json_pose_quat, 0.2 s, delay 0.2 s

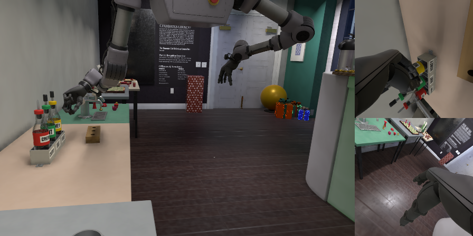R 336 -388 1040, 0 0 -100, 100 0 0, 96, tips 15 -12 123, 26 105 124, 5 106 125, -16 106 122, -40 102 103. L 308 459 912, -84 14 -52, -37 -86 36, 9, tips 14 -32 124, 21 -56 126, 5 -56 125, -12 -43 56, -28 -40 51. Base. Camera -987 422 1188, 91 -35 -24, -35 -93 3
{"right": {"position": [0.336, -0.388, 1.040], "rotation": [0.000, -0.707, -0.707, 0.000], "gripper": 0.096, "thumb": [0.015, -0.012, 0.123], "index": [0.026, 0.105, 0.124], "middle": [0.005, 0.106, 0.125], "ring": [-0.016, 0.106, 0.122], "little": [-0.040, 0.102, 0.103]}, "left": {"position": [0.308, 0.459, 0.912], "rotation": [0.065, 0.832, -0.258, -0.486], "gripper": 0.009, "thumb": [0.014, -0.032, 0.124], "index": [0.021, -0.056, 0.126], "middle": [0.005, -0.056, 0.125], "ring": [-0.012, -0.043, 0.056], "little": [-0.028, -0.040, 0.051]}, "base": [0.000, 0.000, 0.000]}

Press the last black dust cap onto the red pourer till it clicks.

{"left": {"position": [0.269, 0.459, 0.937], "rotation": [0.094, 0.680, -0.372, -0.624], "gripper": 0.000, "thumb": [0.018, -0.062, 0.111], "index": [0.020, -0.039, 0.118], "middle": [0.005, -0.043, 0.118], "little": [-0.027, -0.039, 0.052]}}
